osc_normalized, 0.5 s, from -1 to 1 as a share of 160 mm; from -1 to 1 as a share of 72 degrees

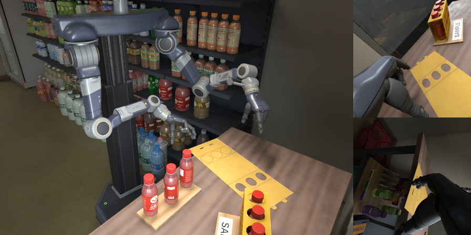R 303 136 34, 64 -18 -75, 26 96 0, 96, tips 15 -12 123, 23 106 124, 6 106 125, -10 40 66, -22 39 60. L 590 271 199, 7 -16 -99, -95 29 -12, 72, tips 15 12 123, 15 -105 124, 6 -43 74, -10 -40 66, -21 -39 60. Base. Camera 1091 -546 735, -68 55 -48, 63 78 1

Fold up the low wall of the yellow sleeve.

[0.000, 0.000, 0.000, 0.000, 0.000, 0.000, -1.00, 0.000, 0.000, 0.000, 0.000, 0.000, 0.000, 0.000, 0.000, 0.000, 0.000, 0.000, 0.000, 0.000, 0.000, 0.000, -0.176, -0.095, -0.755, 0.095, 0.031, -0.089, -0.50, 0.000, 0.000, 0.000, 0.000, 0.000, 0.000, 0.000, 0.000, 0.000, 0.000, 0.000, 0.000, 0.000, 0.000, 0.000, 0.000, 0.000, 0.000]
